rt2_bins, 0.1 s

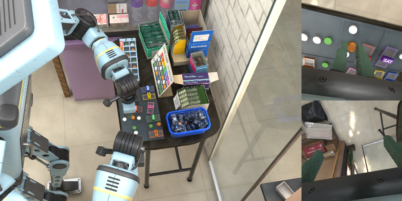R 400 -164 949, 0 0 -100, 0 100 0, 110. L 400 165 758, 1 0 -100, -10 100 0, 16. Base. Camera 415 -580 2066, 5 52 -85, 100 -6 2

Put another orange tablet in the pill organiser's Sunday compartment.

0 128 128 128 128 128 128 0 131 146 128 128 128 128 224 128 128 128
